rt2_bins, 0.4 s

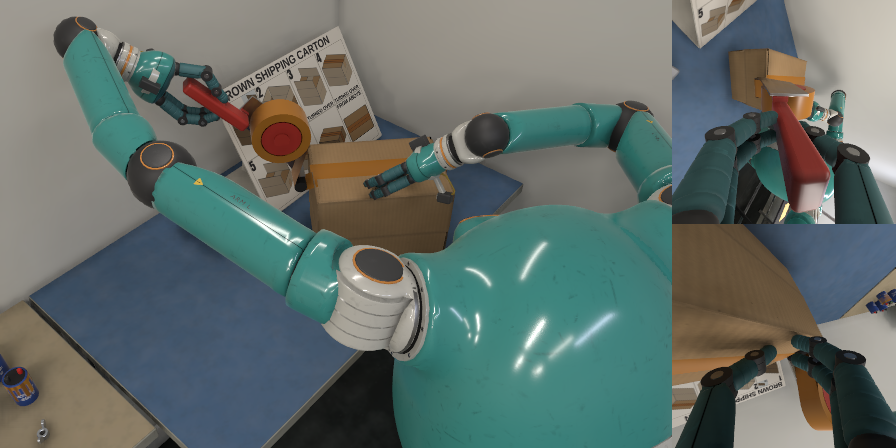R 410 83 1033, 42 65 -64, -66 70 28, 15, tips 0 -17 146, 12 16 146, -12 15 147. L 512 352 1195, -11 -81 -57, -6 -57 82, 16, tips 0 19 146, 12 -14 146, -12 -14 145. Base. Camera -433 412 1786, 70 -20 -69, -28 -96 0

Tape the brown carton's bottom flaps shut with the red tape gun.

0 128 128 128 128 128 128 208 128 128 128 128 128 128 128 128 128 128 123 120 121 129 128 253 128 128 128 128 128 128 128 128 128 128 128 128
